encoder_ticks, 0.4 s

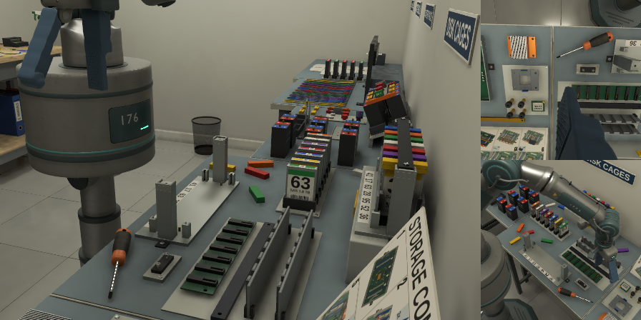R joints 40 33 91 0 56 -40, 482 -382 1217, 0 0 -100, 0 100 0, 90. Torso joints 403. Base. Camera 1017 -831 1343, -50 79 -34, 84 54 2
2506,2429,3081,2048,2682,1590,90,403,0,0,2048

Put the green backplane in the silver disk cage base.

2506,2430,3082,2048,2680,1590,90,360,0,0,2048
